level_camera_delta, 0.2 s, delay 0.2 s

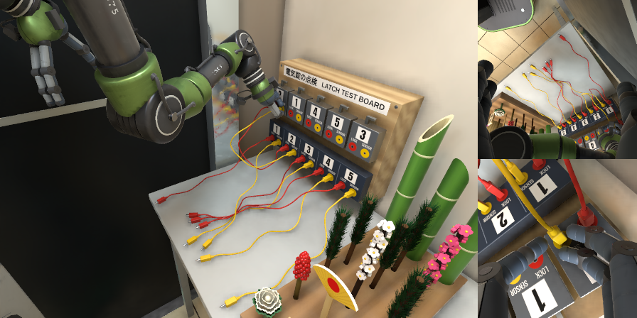R 125 345 797, 51 69 51, -24 -45 86, 15, tips 0 -19 145, 12 18 146, -12 8 142. L -345 186 572, 21 97 9, 21 -14 97, 126, tips 0 75 145, 12 -74 147, -12 -74 147. Base. Camera 1370, 0 56 83, 100 0 0

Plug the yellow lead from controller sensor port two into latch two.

R489501496497505492513t500500501m500528508 L501500501500500500500 B500500500
